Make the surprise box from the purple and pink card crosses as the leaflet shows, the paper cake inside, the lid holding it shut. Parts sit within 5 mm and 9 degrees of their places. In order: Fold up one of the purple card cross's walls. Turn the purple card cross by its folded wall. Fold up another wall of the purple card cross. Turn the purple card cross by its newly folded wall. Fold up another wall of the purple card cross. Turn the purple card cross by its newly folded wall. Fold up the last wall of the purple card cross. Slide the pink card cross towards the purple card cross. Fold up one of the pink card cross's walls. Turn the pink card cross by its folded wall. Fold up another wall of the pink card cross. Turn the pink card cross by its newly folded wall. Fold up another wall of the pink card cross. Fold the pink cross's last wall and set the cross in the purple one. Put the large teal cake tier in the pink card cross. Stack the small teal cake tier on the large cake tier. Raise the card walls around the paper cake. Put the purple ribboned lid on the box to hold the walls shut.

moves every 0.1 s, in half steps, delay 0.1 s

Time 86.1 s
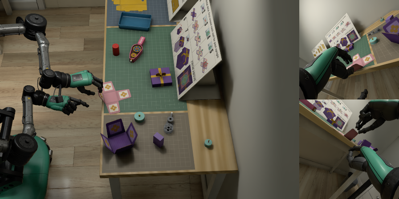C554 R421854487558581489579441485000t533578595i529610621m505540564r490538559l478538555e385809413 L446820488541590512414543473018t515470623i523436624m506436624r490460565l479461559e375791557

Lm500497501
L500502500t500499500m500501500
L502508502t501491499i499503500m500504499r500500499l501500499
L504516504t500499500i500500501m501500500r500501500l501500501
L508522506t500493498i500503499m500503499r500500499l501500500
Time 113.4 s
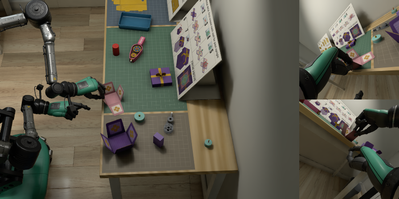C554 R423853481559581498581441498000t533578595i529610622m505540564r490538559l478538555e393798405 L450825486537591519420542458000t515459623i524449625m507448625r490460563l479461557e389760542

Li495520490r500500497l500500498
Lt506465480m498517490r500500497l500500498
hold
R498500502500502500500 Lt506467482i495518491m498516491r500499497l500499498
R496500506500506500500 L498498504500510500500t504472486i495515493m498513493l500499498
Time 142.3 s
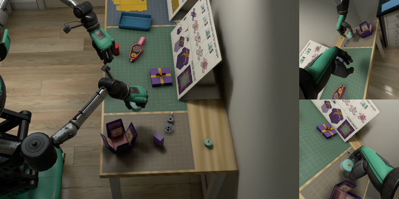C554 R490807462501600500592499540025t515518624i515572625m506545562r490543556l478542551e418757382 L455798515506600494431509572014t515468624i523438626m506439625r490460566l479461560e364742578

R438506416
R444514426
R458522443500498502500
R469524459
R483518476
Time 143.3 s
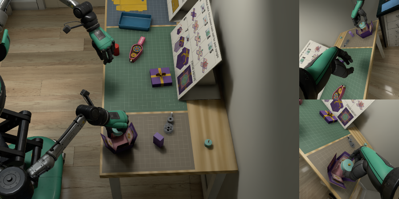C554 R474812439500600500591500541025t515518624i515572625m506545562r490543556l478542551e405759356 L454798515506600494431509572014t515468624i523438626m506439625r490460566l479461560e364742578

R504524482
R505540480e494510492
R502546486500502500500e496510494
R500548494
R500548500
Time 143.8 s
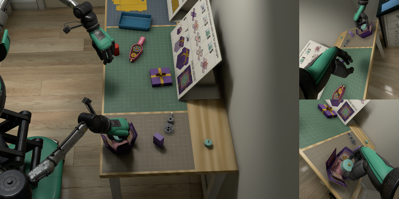C554 R475820435500600500592500540025t515518624i515572625m506545562r490543556l478542551e404761355 L454798515506600494431508572014t515468624i523438626m506439625r490460566l479461560e364742578

R498544504
R498536506
R498526504
R498516502
R500510502
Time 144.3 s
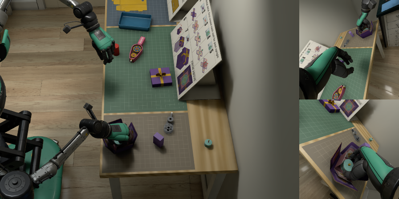C554 R475830436500600499592500540025t515518624i515572625m506545562r490543556l478542551e405765356 L454798515506600494431509572014t515468624i523438626m506439625r490460566l479461560e364742578

hold
hold
hold
R498502504
R500504508
R500506506
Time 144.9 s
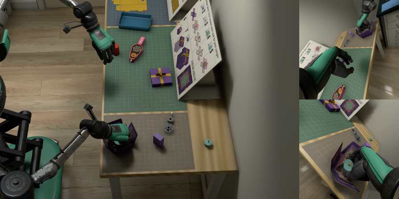C554 R475831436500600499592500540025t515518624i515572625m506545562r490543556l478542551e405766356 L454798515506600494431508572014t515468624i523438626m506439625r490460566l479461560e364742578

R500506504t500506500i500493499
Rt500502500i500498500
Rt500499500i500501500
Ri500502500
Rt500498500i500502500
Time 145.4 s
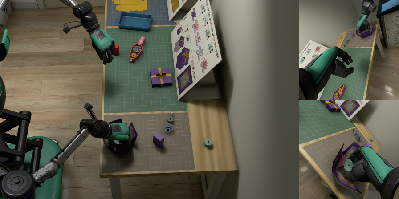C554 R475832437501600499592500540027t515517624i515572626m506545562r490543556l478542550e406767357 L454797515506600494431509572014t515468624i523438626m506439625r490460566l479461560e364742578

Rt500498500i500502500
Rt500496500i500504500
hold
Ri501503500
Rt501497500i501502500
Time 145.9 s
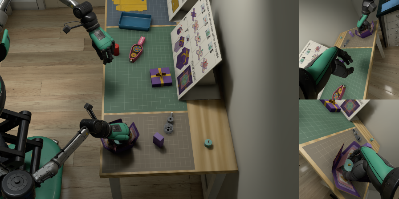C554 R475832437501600499592500540030t515515624i515575625m506545562r490543556l478542550e406767357 L454798515506600494431509572014t515468624i523438626m506439625r490460566l479461560e364742578

hold
Rt500497500i500502500
Rt500497500
hold
Rt500497500
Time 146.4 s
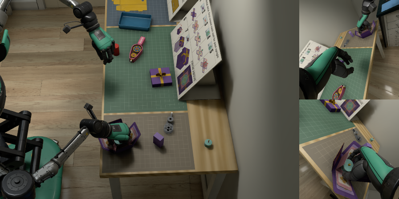C554 R475832438501600499592500540032t515513624i516577625m506545562r490543556l478542550e406767357 L454797515506600494431509572014t515468624i523438626m506439625r490460566l479461560e364742578

Rl500500501
hold
Ri499501500
hold
hold
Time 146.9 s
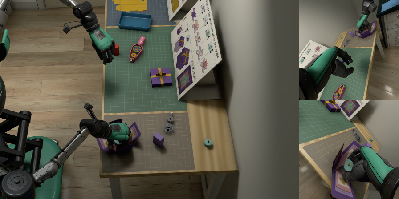C554 R475832438501600499592499540033t515512624i516577625m506545562r490543556l478542551e406767357 L454797515506600494431509572014t515468624i523438626m506439625r490460566l479461560e364742578

R500496498
R500484496
R500466496i500499500l501500500
R500450498t500502500i500501500m500499503r500498502l501499502e496476496
R500426500t500504500m500499506r500499503e496466496
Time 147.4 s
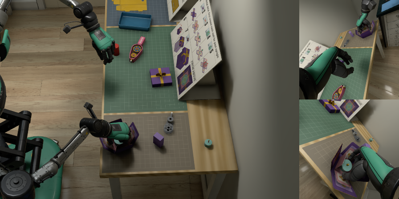C554 R475829437500600499592500540035t515511624i515578625m506545562r490543556l478542551e405765356 L454798515506600494431508572014t515468624i523438626m506439625r490460566l479461560e364742578

R500404500m500500507r500498507l501498505e496460498
R498406500m500500506r500500505l500499504e494466496
R500420500m500500506r500500502l500500503e494470496
R498456500r500500502l500500502
R500484500
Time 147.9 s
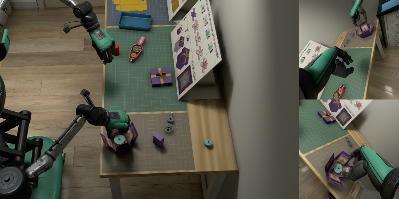C554 R475807437501600500592500540032t515514624i515579625m506544572r490542562l478540556e404757356 L454798515506600494431509572014t515468624i523438626m506439625r490460566l479461560e364742578

Rr500500502l500500502
R500500500r500500502
Rl501500501
Rr500499501 B503500500
Rr500499501l501499501 B507499500
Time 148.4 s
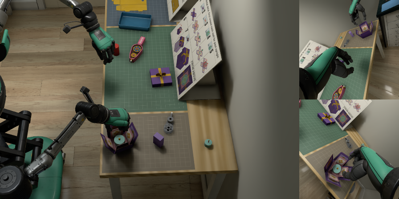C554 R475805437500600500592500540031t515515624i515579625m506544574r490541565l479540559e404756356 L454797515506600494431509572014t515468624i523438626m506439625r490460566l479461560e364742578

B512498500
B518498500
B523497500
B527497500
B530496500
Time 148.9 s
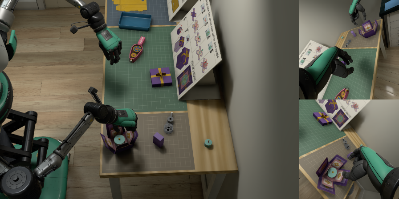C554 R484805436500600500592500540031t515515624i515579625m506544574r490540566l479539560e411756355 L463797514506600494431509572014t515468624i523438626m506439625r490460566l479461560e371742578

B533496500
B535496500
B537496500
B539495500
B540495500
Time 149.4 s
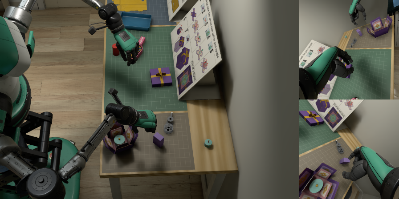C554 R502805435500600500592500540031t515515624i515579625m506544574r490540566l479539560e429756354 L481797513506600494431509572014t515468624i523438626m506439625r490460566l479461560e389742577

B539495499
B537495499
B536495500
B534496500
B530497500
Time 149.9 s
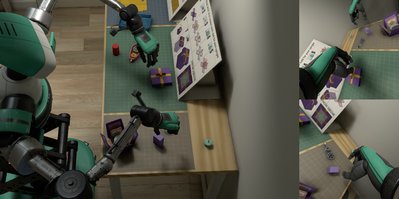C554 R522805434500600500592500540031t515515624i515579625m506544574r490540566l479539560e449756353 L502797511506600494432508572014t515468624i523438626m506439625r490460566l479461560e410742575

B526497500
B522497500
B518498500
B513499500
B508499500
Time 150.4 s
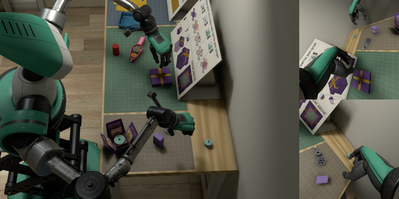C554 R535805433500600500592500540031t515515624i515579625m506544574r490540566l479539560e463756352 L514798511506600494432508572014t515468624i523438626m506439625r490460566l479461560e423742574

hold
hold
hold
hold
hold
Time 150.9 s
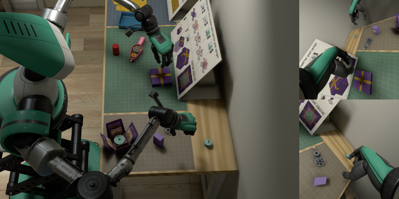C554 R535805433500600500592500540031t515515624i515579625m506544574r490540566l479539560e465756352 L515797511506600494432509572014t515468624i523438626m506439625r490460566l479461560e425742574

R536502505t500501500i500499500
R570504508t500503500i500497500
R590508513t500508499i501492499m500500498r500500498l500500498
R594514513t500502500i500498500m500500501r499500500l500500499
R584530512t500498500i500502500m500500501r500500501l500500501e534514559
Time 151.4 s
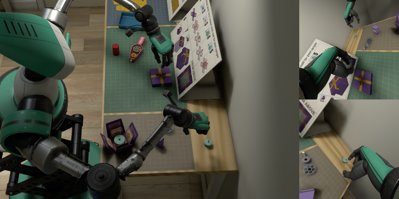C554 R550807435499600500592501540024t515519624i515573625m506544573r490540565l479539559e470757359 L515798511506600494432508572014t515468624i523438626m506439625r490460566l479461560e425742574

R566546510r500500501l500500501e525518549
R546548505
R530538503
R516524502
R508512502
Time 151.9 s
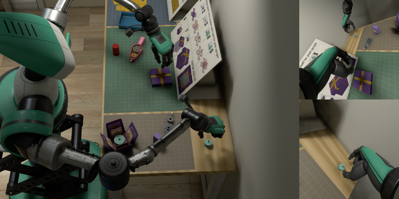C554 R563817437499600499592501540029t515516624i515577625m506544574r490540566l479539560e476762371 L515798511506600494432508572014t515468624i523438626m506439625r490460566l479461560e425742574

R502504500
hold
hold
hold
R502516496
R504532494
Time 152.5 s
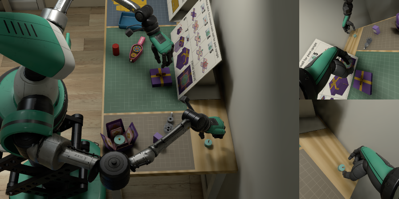C554 R564818437500600500592500540029t515516624i515577625m506544574r490540566l479539560e477763372 L515798511506600494432508572014t515468624i523438626m506439625r490460566l479461560e425742574

R504544494
R504546494
R502544496
R500538500
R500528500
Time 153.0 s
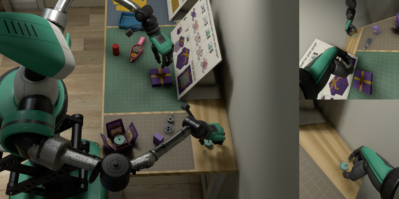C554 R565829436500600500592501540029t515516624i515577625m506544574r490540566l479539560e477768373 L515798511506600494432508572014t515468624i523438626m506439625r490460566l479461560e425742574

R500520500e500502502
R500510500
hold
hold
hold
hold
